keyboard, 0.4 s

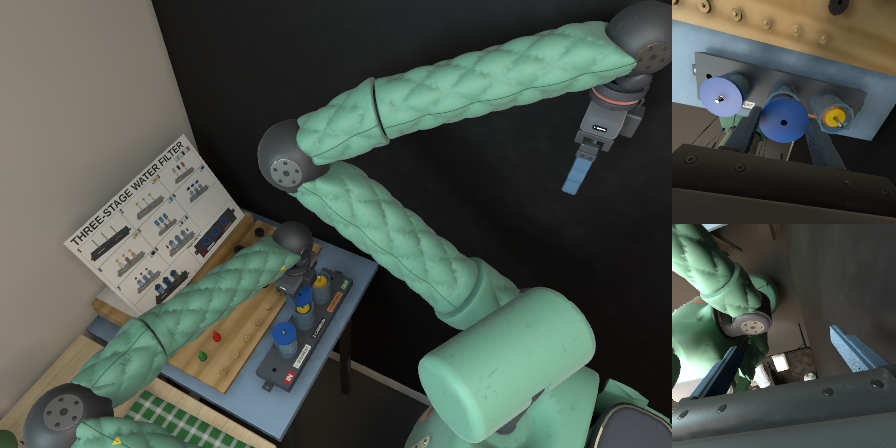R 377 536 568, 0 100 0, 51 0 86, 110. L -108 1019 629, 0 100 1, 47 0 89, 56. Base. Camera 2059, -1 77 64, 100 2 0

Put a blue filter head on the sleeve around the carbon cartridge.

R> w1 L> d2 f3 s2 x5
